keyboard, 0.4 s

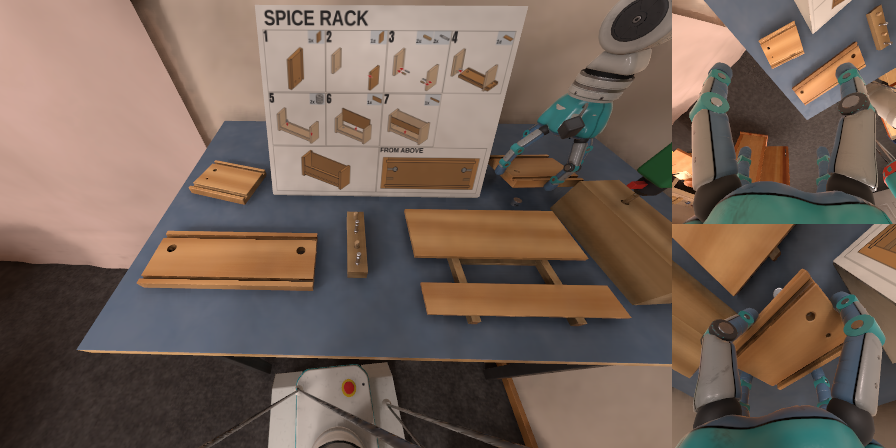R 383 273 348, 0 100 -9, -3 9 100, 90, tips 0 -45 127, 67 0 123, 0 59 124, -67 0 123. L -260 -20 322, 0 100 0, 100 0 9, 126, tips 0 73 123, 73 0 123, 0 -73 123, -73 0 123. Base. Head -5 52. Camera 330, 0 79 62, 100 0 0

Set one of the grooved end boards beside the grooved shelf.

R> d15 r90 s6 i2 x15
